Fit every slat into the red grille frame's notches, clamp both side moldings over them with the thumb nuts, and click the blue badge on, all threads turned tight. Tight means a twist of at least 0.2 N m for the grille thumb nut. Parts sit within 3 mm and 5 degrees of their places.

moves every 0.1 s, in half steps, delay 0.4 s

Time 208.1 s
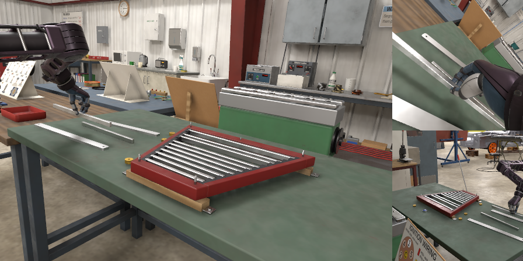C516 R386560518500600500560500580007t513531604i520551605m505551606r492534548l482534544e411497447

hold
hold
B501498499
B506492496
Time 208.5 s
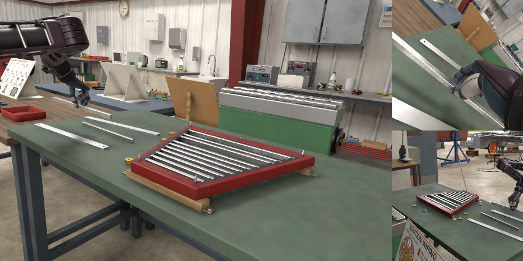C516 R387555518500600500559500581007t513531604i520551605m505551606r492534548l482534543e412493445

B512483491
R503498500 B519473486
B524465482
B529457478
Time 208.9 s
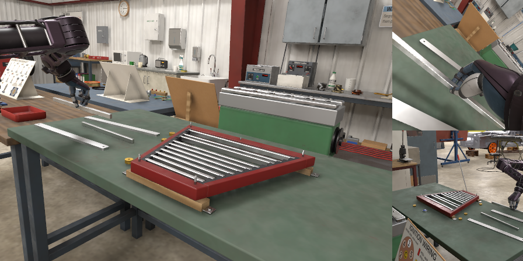C516 R387555518500600500559500581007t513531605i520551605m505551606r492535547l482535543e412493445

B533451474
R502498497 B536447472
B537445471
B538443471
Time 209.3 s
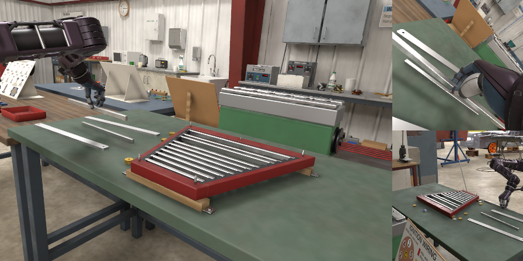C516 R407555514500600500563500578007t513531605i520551605m505551606r492535547l482535543e426493441

B538443471
B537445472
B535449473
B531454476
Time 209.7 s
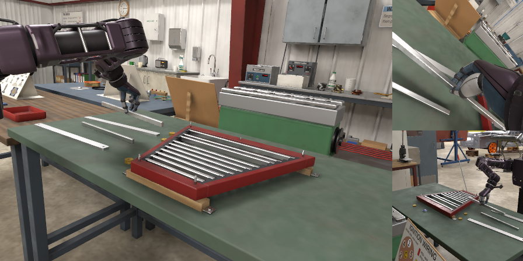C516 R444555505500600500569500572007t513531605i520551605m505551606r492535547l482535543e455493431

B526461479
B522468483
B516477488
B510486493
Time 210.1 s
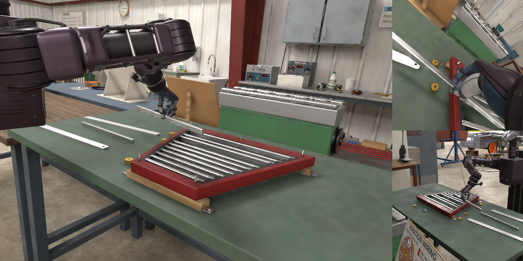C516 R480555492499600500575500567007t513531605i520551605m505551606r492535547l482535543e486493418

hold
hold
hold
hold
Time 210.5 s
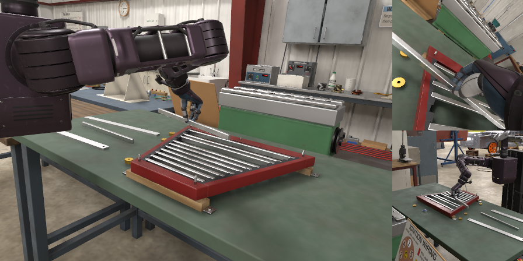C516 R498555484499600500577500563007t513531605i520551605m505551606r492535547l482535543e503493409

hold
R513498495500498500500
R530498489500494500500
R555498480500490500500
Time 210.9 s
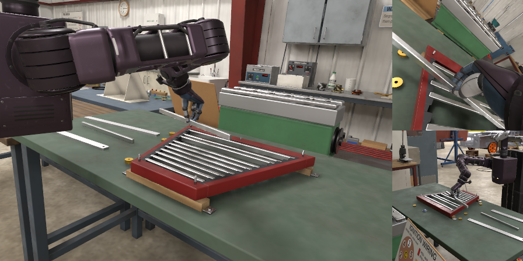C516 R498555484500600500578500563007t513531605i520551605m505551606r492535547l482535543e505493408

R578498472500486500500
R593498468500484500500
R599498467501482498500e530508440
R599500467501482498500e523504446
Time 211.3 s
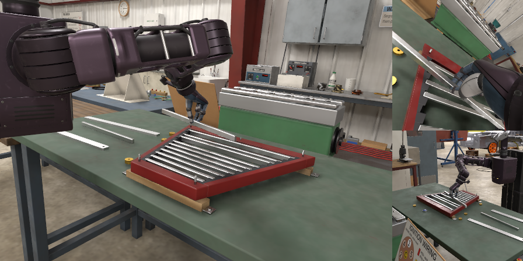C516 R503555483500600500576500565007t513531605i520551605m505551606r492535547l482535543e506493406

R592504469501482498500
R574512474500486500500
R553522481500490500500
R527532489
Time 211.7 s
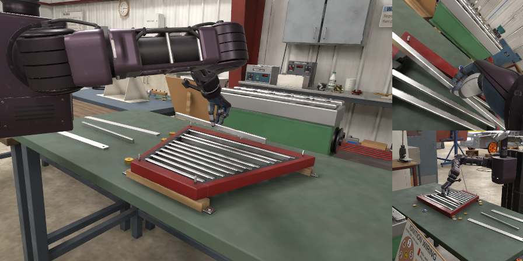C516 R523555476500600500567500574007t513531605i520551605m505551606r492535547l482535543e513495394

R507532497
R497520500
R497506500
hold
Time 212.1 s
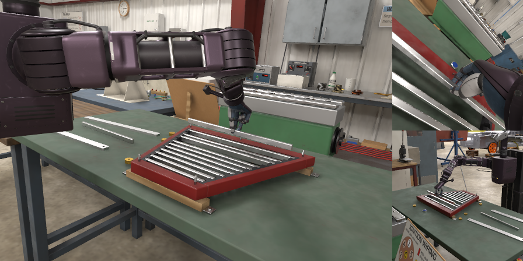C516 R537559471500600500560500580007t513531605i520551605m505551606r492535547l482535543e516498387

hold
hold
R493504500500498500500
R490510498500498497500
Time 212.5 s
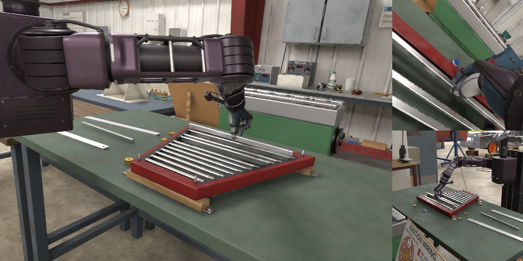C516 R538563471500600500560500580007t513531605i520551605m505551606r492535547l482535543e516501388

R491514496
R495514497
R495510497
R492502494
R490498493
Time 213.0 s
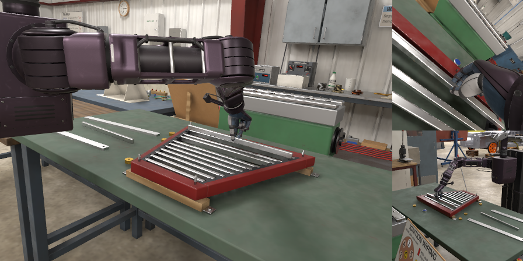C516 R537565471501600500560500580007t513531605i520551605m505551606r492535547l482535543e516502387

R490496493
R490498498
R487498501
R485498504
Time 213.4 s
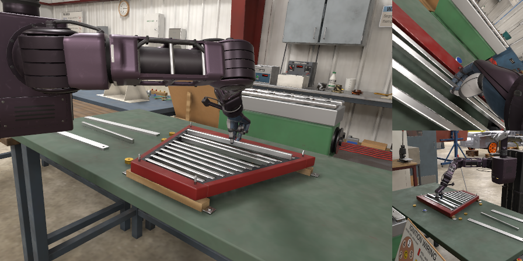C516 R536567470501600500560500580007t513531605i520551605m505551606r492535547l482535543e516503387

R487498505
R493502507
R500504507
R500504507
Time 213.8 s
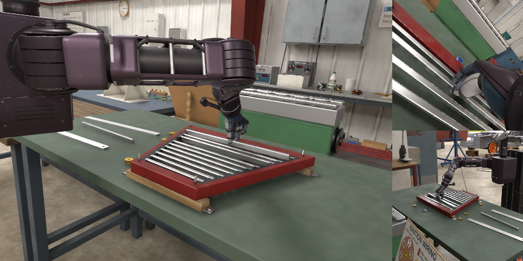C516 R535567469501600500560500580007t513531605i520551605m505550606r492535547l482535543e517503386

R500504507
R501504506
R500504503
R498502499t503516494m500492496r500501500e500498500
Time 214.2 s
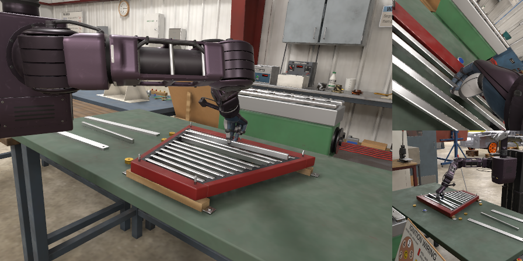C516 R534568471501600500560500580007t513531605i520551605m505550606r492535547l482535543e516504387

R498504496e500496503
R497502498
hold
hold
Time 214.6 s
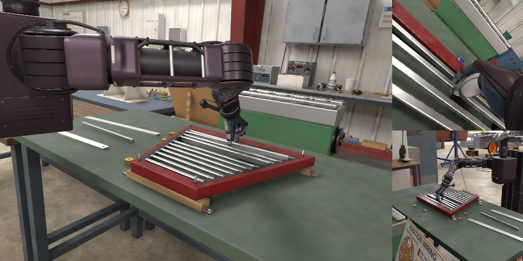C516 R535569471501600500560500580007t513530605i520550605m505550605r492535547l482535543e516505388

R497498500t501513495i499495498m499494497
Rt500504499i500498500m500498499
Rt500499500i500501500m500501500
Rt500497500i500503500m500503500
Rt500496500i500504500m500504500
Ri500503500
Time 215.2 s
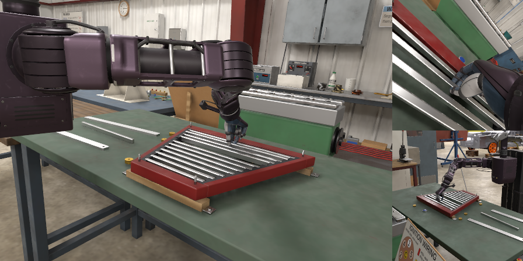C516 R535570471501600500560500580007t514530605i520551605m506550605r492536547l482535543e516504388

Rt500497500i500499500m500501500r500499501l500499501
R498500499
hold
R498498499r500500501
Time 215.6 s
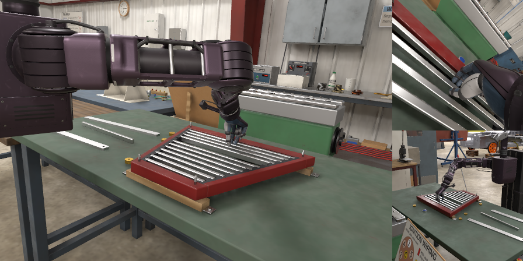C516 R535570471501600500560500580014t513527605i520554605m506554605r492536547l482535543e516504388

R497494500
R497482500
R496468499r500500501l500500501
R496450499m500499500r500500503
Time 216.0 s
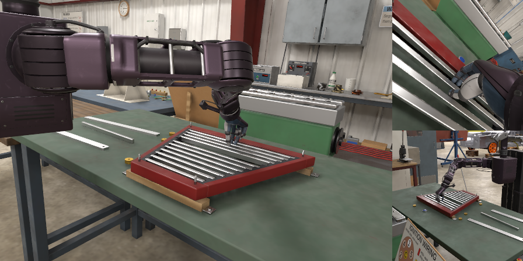C516 R535570471501600500560500580016t513525605i520552605m506554605r492535548l481534544e516504388

R497438500t500500499i500501500l501498503
R497442500500500503500r500500503l501498503
R497456500t499501500r499500503l501499503
R498478499r500500502
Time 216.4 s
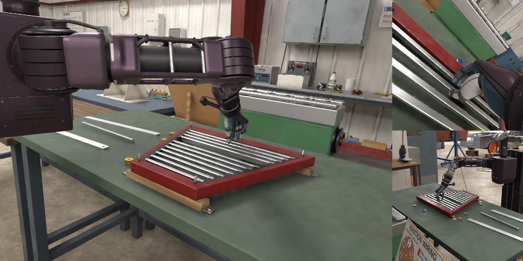C516 R535565471501600500560500580016t513525605i520552605m506554605r492535549l481534544e516502387

R499490502r500500502l500500501
Rl500500502
hold
Rr500499501
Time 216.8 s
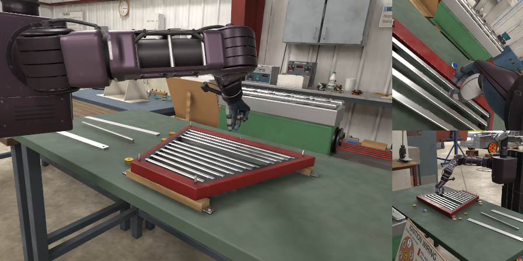C516 R535555471500600500560500580015t513525605i520553605m506553605r492535553l482533548e516497386

B499501503
B494505514
B488510528
B482514543
B477518556
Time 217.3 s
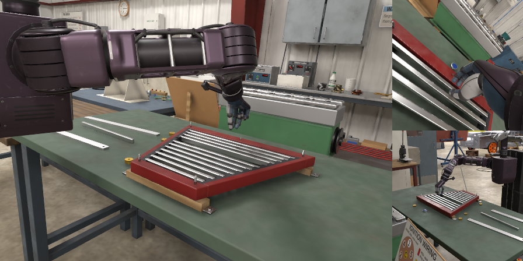C516 R535555471500600500560500580015t512526605i520553605m506553605r492535554l482533550e516497386

B472521565
B469523572
B468523576
B469523574
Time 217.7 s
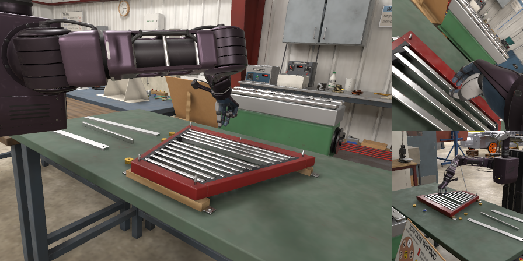C516 R523555480499600500554500584015t512526605i520553605m506553605r492534555l482533550e510497394

B470523571
B472521564
B477517554
B482513543
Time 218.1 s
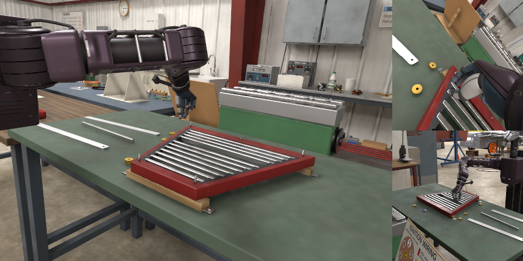C516 R485555501500600500536500593015t512526605i520553605m506553605r492534555l482533550e491497414

B489509528
B495504513
hold
hold
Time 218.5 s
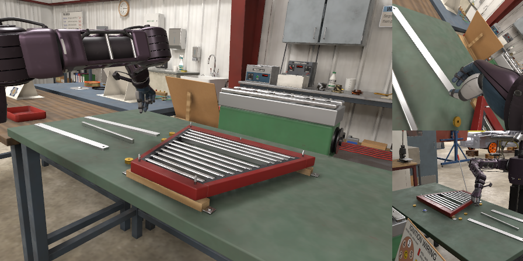C516 R447555514500600500517500598015t512526605i520553605m506553605r492534555l482533550e469497429

hold
hold
hold
R488498499500506500500t500496500i500503500m500504500
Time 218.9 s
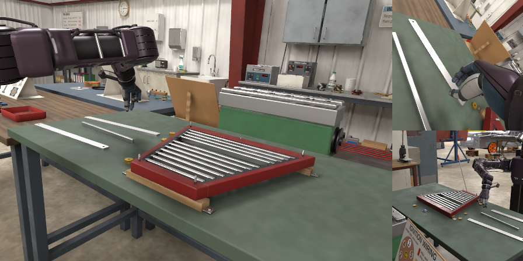C516 R437555516500600500512500599015t512526605i520553605m506553605r492534555l482533550e463497433

R478498500500512500500
R461500500500522500500
R448500501500530500500
R440498502501534498500
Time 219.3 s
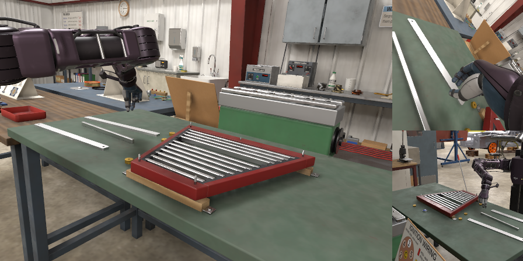C516 R437555516500600500512500599015t512526605i520553605m506553605r492534555l482533550e463497433

R437498503501536498500
R436504501501538498500
R438512501500536500500e439500538
R446522501498532499500
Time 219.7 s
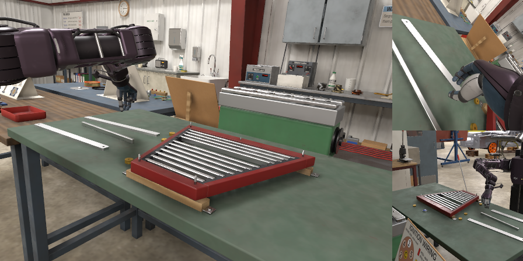C516 R430555516499600500526500596022t512522605i520556605m506557605r492534555l482533550e459496436

R458530500498524499500
R474546499500514500500
R488554499500506500500
R494554498
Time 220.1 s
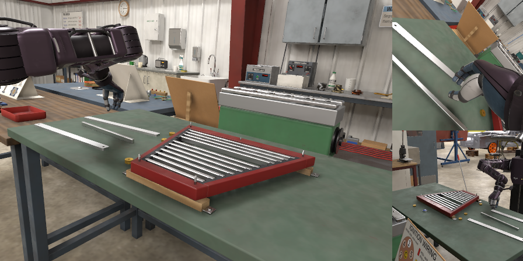C516 R418556516500600500550500586022t512522605i520556605m506557605r492534555l482533550e448496444

R497542498
R497522498501500498500
R498508499
hold
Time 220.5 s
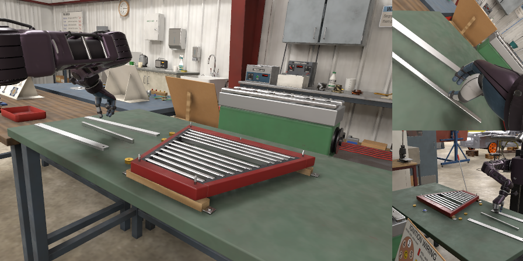C516 R412565517500600500560500580022t512522605i520556605m506557605r492534555l482533550e441501448

hold
hold
R500508497
R501516496502500501500
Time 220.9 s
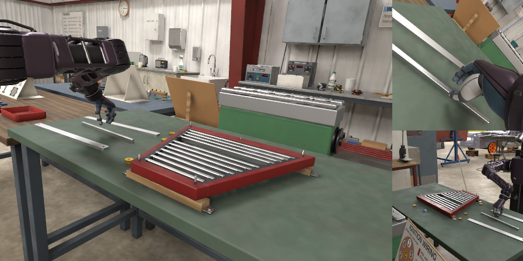C516 R412570517500600500561500580022t512522605i520556605m506557605r492534555l482533550e440505448

R502526497
R501528498e496514502
R498528499500500500500e494510501
R497522498
R497512498
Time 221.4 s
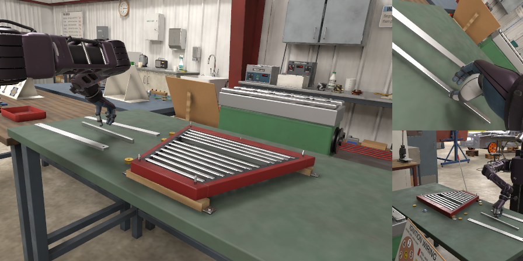C516 R413572516500600500561500580022t512522605i520556605m506557605r492534555l482533550e440506448

hold
hold
hold
Rt500508500i500495500m500495500
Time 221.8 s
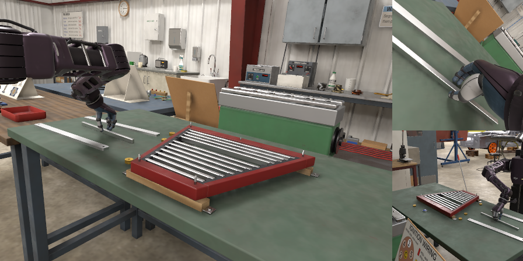C516 R413578516500600500561500580022t512522605i520556605m506557605r492534555l482533550e440509449

hold
Rt500508499m500495500
Rt500507499i499495500m500494500
Rt500503500i499495500m500494500
Rt500502499i499499499m499499499
Rt501508497i499497498m499497497l500500499
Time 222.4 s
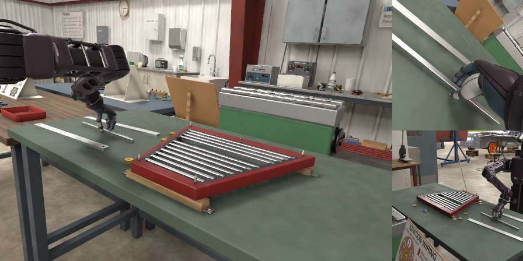C516 R413578516500600500561500580014t512527605i520553605m506554605r492534555l482533550e439509449

Rt502515495i499496498m499496497r500500497l501500498
Rt502517494i499494498m500493497
Rt502515494i499493498l501500498
Rt502514495r500500498l500500498
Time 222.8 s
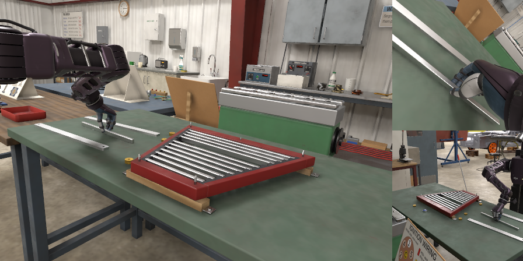C516 R413578516500600500561500580009t512528605i520550606m506550606r492534555l482533550e439509449

R498496499r500500498
R498486499t501514495r500500498l500500498
R498472499
R498450499r500500498l501501498
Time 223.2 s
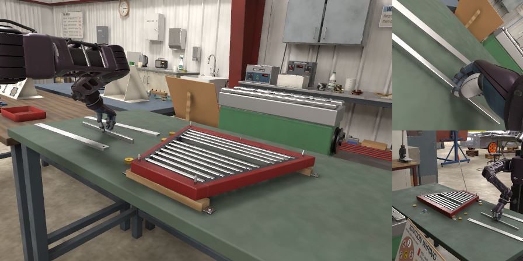C516 R413578516500600500561500580007t512531604i520551605m506551605r492534552l483533548e439509449

R500422497
R514408490
R536410476r499501498l500501499e536426476
R562432463e552424461
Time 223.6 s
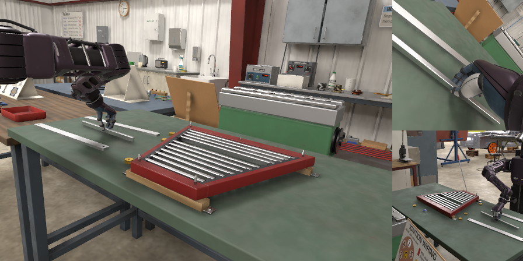C516 R413576516500600500561500580007t512531604i520551605m506551605r492534550l482533546e440508448

R582458452e568446448
R592484445r500501499l499501499
R596496443
R596498443
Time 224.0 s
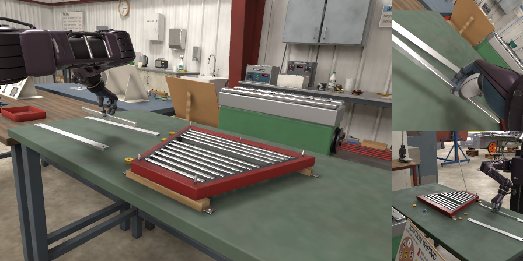C516 R416560514500600501561500580007t512531604i520551605m506551605r492534549l483534544e445497445

R596498443e569496426
R593498443e564504423
R595498444
R595500444
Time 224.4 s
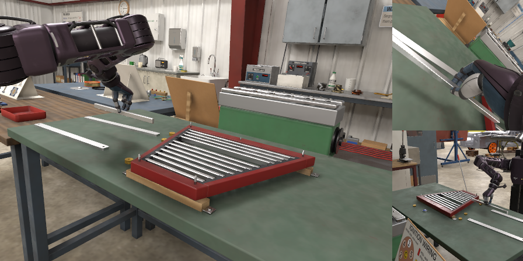C516 R434555504500600501560500580007t512531604i520551605m506551605r492535547l481535543e460490434

R596498443
R596498443
R593498443e531508417
R595498444e526508418
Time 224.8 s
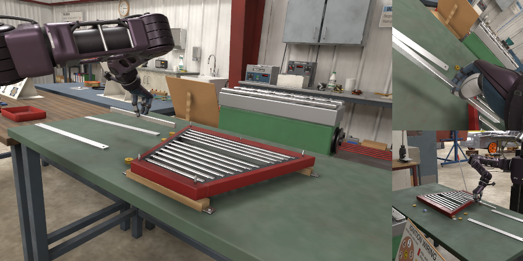C516 R455555493499600501560500580007t512531604i520551605m506551605r492536547l481535543e474491417

R595496444e521512422
R595496444e515512425
R593498443
R592498445
